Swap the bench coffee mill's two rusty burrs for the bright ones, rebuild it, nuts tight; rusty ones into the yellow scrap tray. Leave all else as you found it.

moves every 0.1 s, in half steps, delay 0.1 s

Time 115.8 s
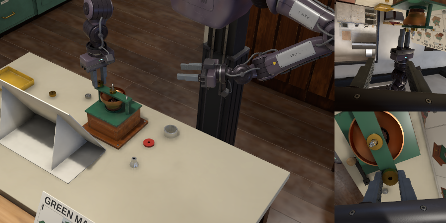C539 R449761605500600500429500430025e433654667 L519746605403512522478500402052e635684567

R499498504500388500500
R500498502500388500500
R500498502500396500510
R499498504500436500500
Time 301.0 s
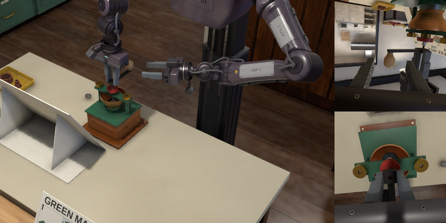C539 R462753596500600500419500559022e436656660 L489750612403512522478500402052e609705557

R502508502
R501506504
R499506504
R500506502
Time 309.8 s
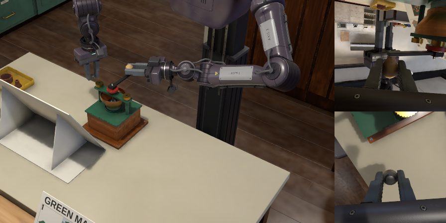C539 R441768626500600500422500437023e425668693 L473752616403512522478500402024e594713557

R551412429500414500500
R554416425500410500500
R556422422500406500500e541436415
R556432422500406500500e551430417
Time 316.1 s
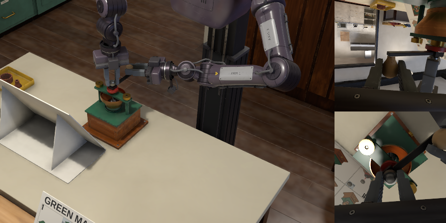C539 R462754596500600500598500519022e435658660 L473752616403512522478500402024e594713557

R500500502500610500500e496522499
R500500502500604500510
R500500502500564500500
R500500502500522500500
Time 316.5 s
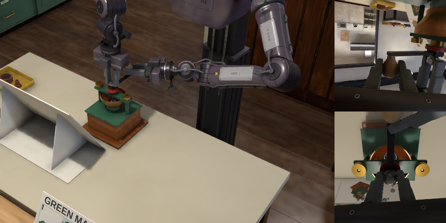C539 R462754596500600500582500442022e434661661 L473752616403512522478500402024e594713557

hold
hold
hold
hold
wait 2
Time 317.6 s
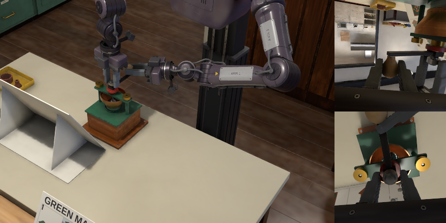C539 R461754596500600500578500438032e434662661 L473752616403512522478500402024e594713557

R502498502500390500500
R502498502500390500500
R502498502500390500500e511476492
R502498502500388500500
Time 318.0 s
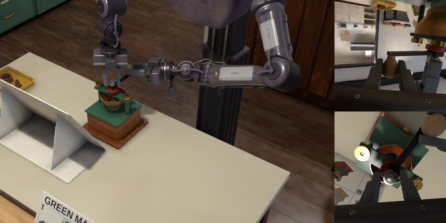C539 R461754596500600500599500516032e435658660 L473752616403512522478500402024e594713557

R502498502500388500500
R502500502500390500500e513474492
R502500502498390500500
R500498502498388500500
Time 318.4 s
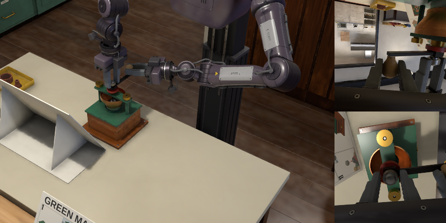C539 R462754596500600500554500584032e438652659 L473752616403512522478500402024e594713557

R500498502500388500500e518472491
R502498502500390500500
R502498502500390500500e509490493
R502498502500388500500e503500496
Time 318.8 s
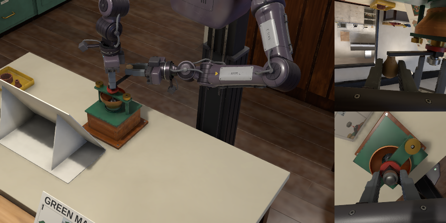C539 R462754596500600500473500596032e441646657 L473752616403512522478500402024e594713557

R500498502498388500500e500502498
R500498502498390500500e502498498
R499500504500390500500e503500496
R502500502500388500500e501504496
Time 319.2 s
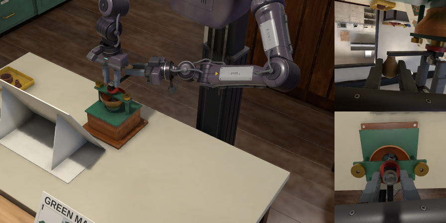C539 R461754596500600500410500543032e442645657 L473752616403512522478500402024e594713557

R502498502498388500500e503500496
R502498502498388500500e500504498
R502498502500390500500e501502496
R500498502500390500500e501504496
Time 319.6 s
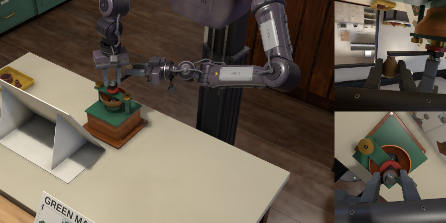C539 R462754596500600500408500461032e442645657 L473752616403512522478500402024e594713557

R500498502500388500500e500504498
R502500502500388500500e500502498
R502498502500390500500e500502498
R500498502500398500481
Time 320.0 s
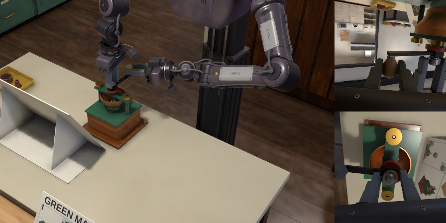C539 R462754596500600500468500405032e442645657 L473752616403512522478500402024e594713557

R500500502500436500500e503498496
R502498502500476500500
R502500502500496500500
hold
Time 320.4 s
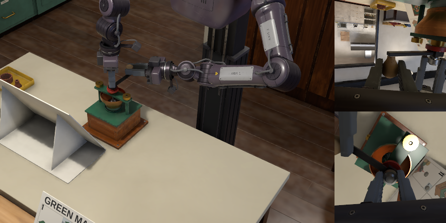C539 R461754596500600500507500400023e442644657 L473752616403512522478500402024e594713557

hold
R502498502498508500500
R502498502498548500500
R502498502500590500500
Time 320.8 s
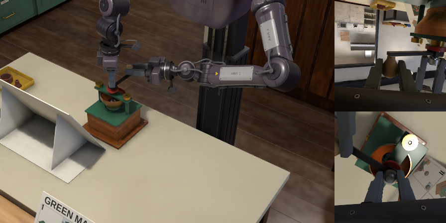C539 R462754596500600500500500400022e442645657 L473752616403512522478500402024e594713557

R500498502500610500500
R500498502500614500500
R500500502500614500500
R502500502500612502500e490524502
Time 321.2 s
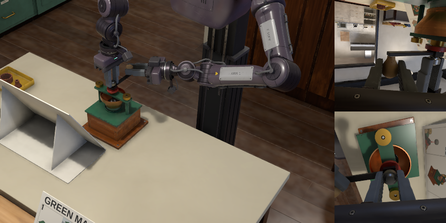C539 R462754596501600500427501432022e438651658 L473752616403512522478500402024e594713557

R502498502500612502500
R500498502500614502500
R500500502500614500500
R500500502500612500500e496516499
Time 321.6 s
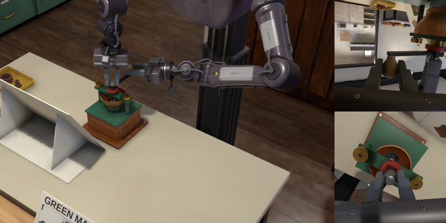C539 R462754596500600500401500511022e436656660 L473752616403512522478500402024e594713557

R500498502500612502500e503498496
R500498502500612502500e505498493
R500498502500614502500e503498496
R499498504500614500500
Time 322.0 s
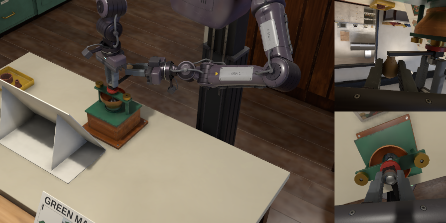C539 R462754596500600500443501582022e435658660 L473752616403512522478500402024e594713557

R499498504502614500500e503496496
R500500502502612500500
R502500502502612502500e505498491
R502498502500614502500e503496496
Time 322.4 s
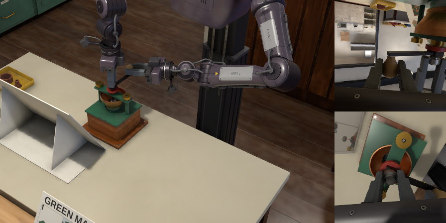C539 R462754596500600500525500597022e435659660 L473752616403512522478500402024e594713557

R500498502500612500500e503498496
R500498502500612500500e500502498
R500498502500614500500e500502498
R501500504500614500500e503500496
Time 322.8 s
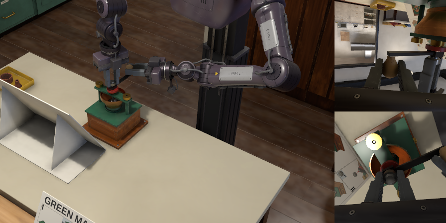C539 R462754596500600500589500545022e435658660 L473752616403512522478500402024e594713557

R502500502500614500500
R502498502500612500500e503502494
R500498502500612500500
R502498502500606500510e496512501
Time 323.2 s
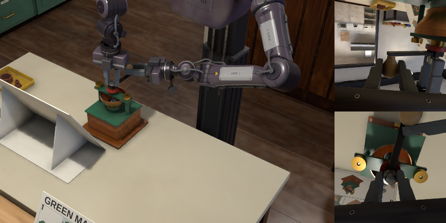C539 R462754596500600500592500461022e435659660 L473751616403512522478500402024e594713557

R502500502500566500500
R502498502500522500500
hold
hold
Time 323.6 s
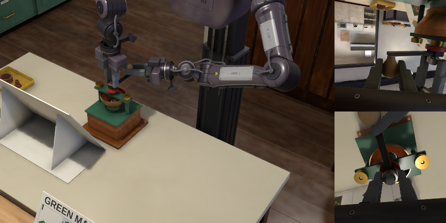C539 R462754596500600500570500428032e435660660 L473752616403512522478500402024e594713557

hold
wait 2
R500500502500454500500
R500500502500406500500e507480495
R502498502498390500500
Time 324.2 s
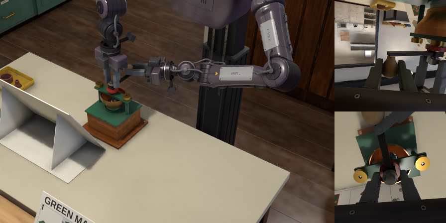C539 R461755596500600500579500439032e435660660 L473752616403512522478500402024e594713557

R502498502500390500500
R501498504500388500500e513474492
R500498502500388500500
R502498502500390500500
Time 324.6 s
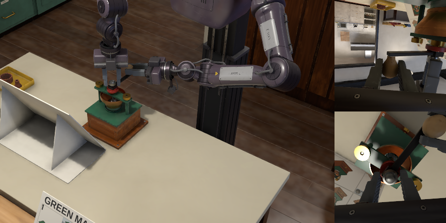C539 R462755596500600500598500518032e437654659 L473752616403512522478500402024e594713557

R502498502500390500500e516472490
R500498502500388500500
R500498502498388500500
R502500502498390500500
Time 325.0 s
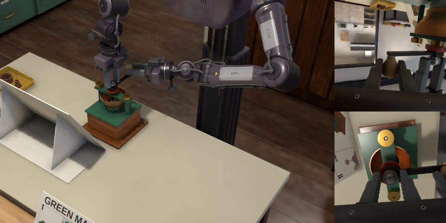C539 R462754596500600500552500586032e440648658 L473752616403512522478500402024e594713557

R502498502500390500500e511488492
R502498502500388500500e505496495
R500500502500388500500e503500496
R499500504498388500500e500504498
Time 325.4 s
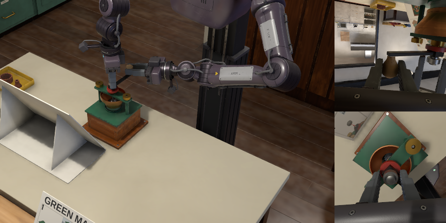C539 R462754596500600500470500595032e442645657 L473752616403512522478500402024e594713557

R500498502498390500500e500500500
R502498502500390500500e498504498
R502498502500388502500e501504496
R502498502498390500500e500502498
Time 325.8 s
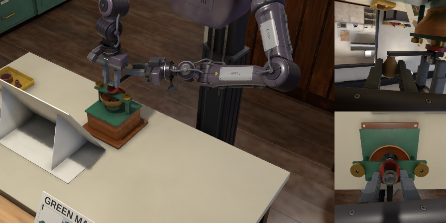C539 R462755596500600500409500541032e442645657 L473752616403512522478500402024e594713557

R502498502500388500500e500504498
R500498502500388500500
R500500502500390500500e501504496
R500498502500390500500e498504498
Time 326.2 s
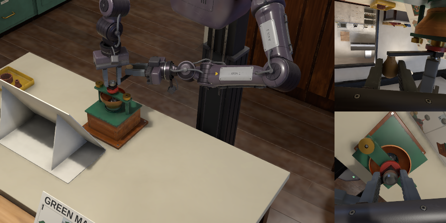C539 R462755596500600500409500458032e442645657 L473752616403512522478500402024e594713557

R502500502500388500500e498506498
R502498502500388500500e501504496
R502498502500398500481e500502498
R500498502500436500500
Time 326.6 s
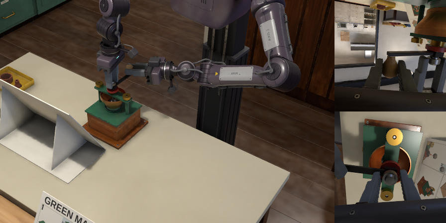C539 R462755596500600500471500404032e442645657 L473752616403512522478500402024e594713557

R501500504500478500500
hold
hold
hold
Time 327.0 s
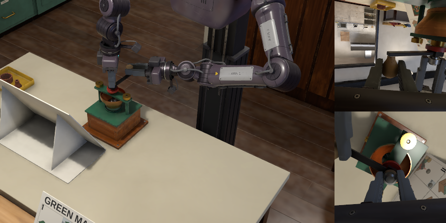C539 R462754596500600500499500400022e442645657 L473752616403512522478500402024e594713557

R500500502500508500500
R500500502500546500500
R500500502500588500500
R500500502500608500500
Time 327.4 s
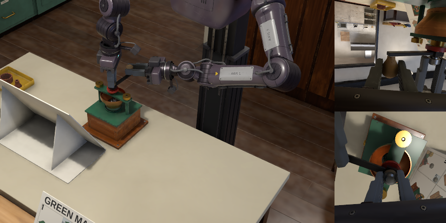C539 R462754596500600500474500403022e441646657 L473752616403512522478500403024e594713557

R502500502498610500500
R502500502498610500500
R500500502500612502500
R500500502500612500500e492524501
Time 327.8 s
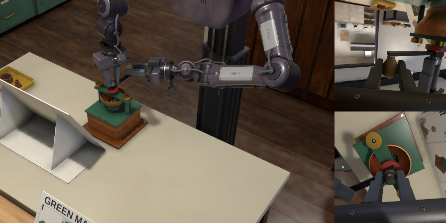C539 R462755596500600500411500454022e437653659 L473752616403512522478500402024e594713557

R500500502500610500500
R500500502500610502500
R500500502500610502500e498512498
R500500502500612502500e503502494
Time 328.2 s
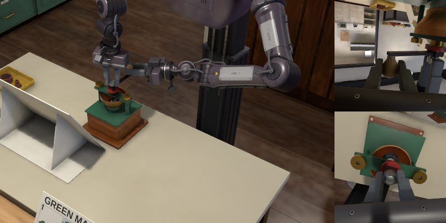C539 R462755596501600500407501536022e435658660 L473752616403512522478500402024e594713557

R500500502500612502500e503500494
R500500502500610502500e503500494
R500500502500610500500e503500494
R499500504502612500500e505496493
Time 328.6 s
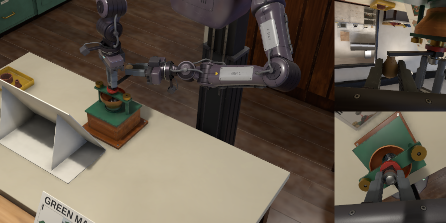C539 R462755596500600499465501594022e435658660 L473752616403512522478500402024e594713557

R499500504502612500500
R501500504502612500500e503502494
R499500504502612500500
R502500502502610500500e505498491
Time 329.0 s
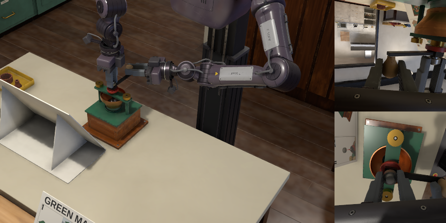C539 R462755596500600500547500588022e435658660 L473752616403512522478500402024e594713557

R502500502500610500500e505496493
R501500504500612500500e503500496
R499500504500612500500e500504498
R500500502500610500500e501508496
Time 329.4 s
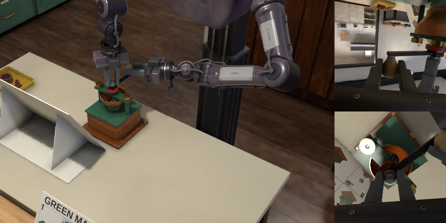C539 R462755596500600499597500523022e435658660 L473752616403512522478500402024e594713557

R500500502500610500500e503500494
R502500502500612500500
R502500502500604500510e499518496
R500500502500564500500
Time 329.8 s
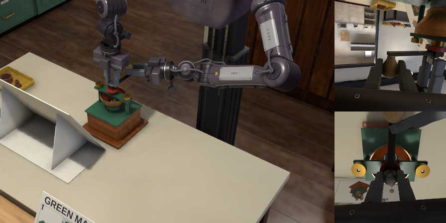C539 R462755596500600500583500444022e435659660 L473752616403512522478500402024e594713557

R500500502500522500500
hold
hold
R502498502
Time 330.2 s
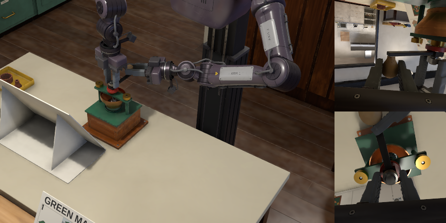C539 R461755596500600500571500429032e434661660 L473752616403512522478500402024e594713557

hold
hold
hold
R502498502500454500500
R502500502500406500500e507480495
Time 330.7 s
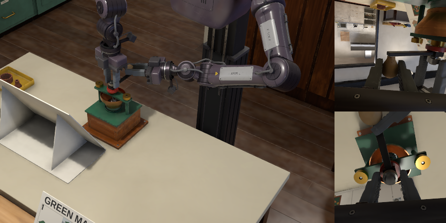C539 R462755596500600500571500429032e434661660 L473752616403512522478500402024e594713557

R502500502500390500500
R500498502500390500500
R502498502500388500500e511474494
R500498502500388500500
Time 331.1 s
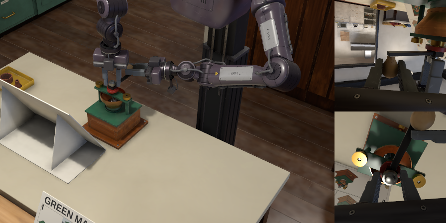C539 R462755596500600500600500498032e436656659 L473752616403512522478500402024e594713557

R502498502500388500500e516472490
R500498502500390500500
R500498502500390500500
R502498502500390500500e517472492
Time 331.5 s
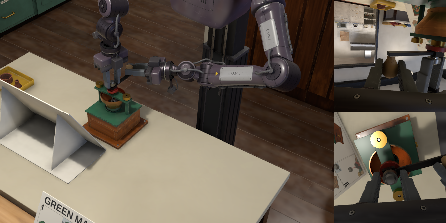C539 R461755596500600500567500574032e439650658 L473752616403512522478500402024e594713557

R502498502498388500500
R502498502498388500500e507492495
R502500502500388500500e501502496
R500500502500388500500e503500496
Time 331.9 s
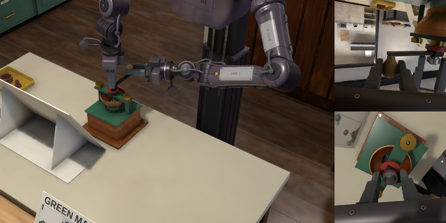C539 R462755596500600500490500599032e441645657 L473751616403512522478500402024e594713557

R499500504500390500500e500504498
R500498502500390500500
R502498502498390500500e498504498
R502498502498390500500e496506499
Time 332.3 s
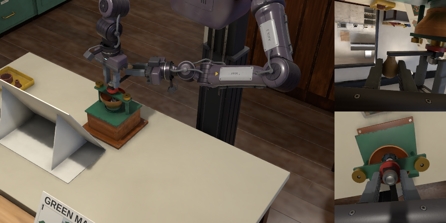C539 R461755596500600501419500558032e442645657 L473752616403512522478500402024e594713557

R499500504500388500500e501504496
R500498502500388500500e501504496
R502498502500390500500e500502498
R502498502500390500500e500504498
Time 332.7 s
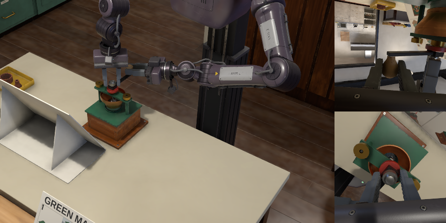C539 R461755596500600500403500477032e442645657 L473752616403512522478500402024e594713557

R502498502500388500500e503500496
R500498502498388500500e500502498
R502500502498388500500e500504498
R502500502500396500481e501504496
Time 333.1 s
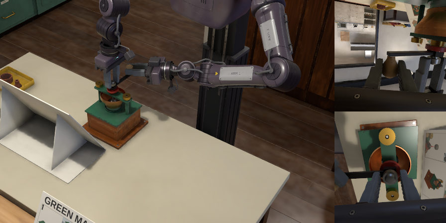C539 R461755596500600500452500412032e442645657 L473752616403512522478500402024e594713557

R500498502500436500500
R500498502500478500500
hold
hold
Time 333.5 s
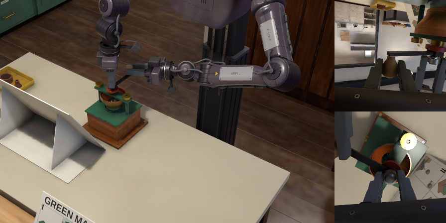C539 R461755596500600500500500400023e442645657 L473752616403512522478500402024e594713557

hold
R502498502500508500500
R502498502500548500500
R502498502500590500500
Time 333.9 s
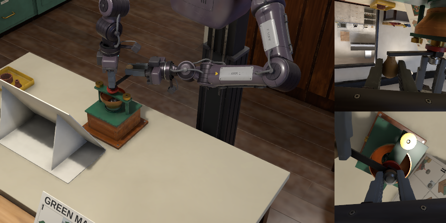C539 R461755596500600500498500400022e442645657 L473752616403512522478500402024e594713557

R502500502500608500500
R502500502500610500500
R502498502500610500500
R502498502500610500500
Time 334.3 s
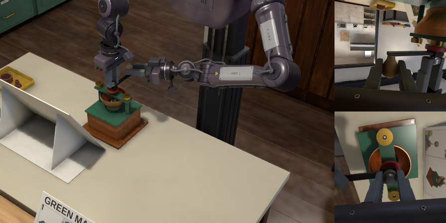C539 R462755596500600500430500428022e438651658 L473752616403512522478500402024e594713557

R500500502500612500500
R500500502500612500500e491522503
R500498502500610500500
R502498502500612502500e498508500
